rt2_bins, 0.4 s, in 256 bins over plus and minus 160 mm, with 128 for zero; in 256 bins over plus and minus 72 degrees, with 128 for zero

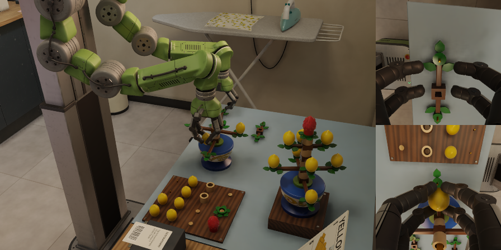R 476 -105 173, -1 0 -100, -100 -6 1, 4, tips 19 -9 146, 18 11 146, -18 12 146, -18 -11 146. L 378 330 36, 0 0 -100, 100 5 0, 36, tips 19 26 131, 18 -26 131, -18 -26 130, -18 25 131. Base. Camera 887 -1132 899, -36 77 -52, 92 39 -5

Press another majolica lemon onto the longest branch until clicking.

0 128 128 121 128 128 128 255 128 128 128 128 128 128 128 128 128 128 128 128 128 128 128 128 128 128 183 128 128 128 128 128 128 128 128 128 128 128 128 128 128 128
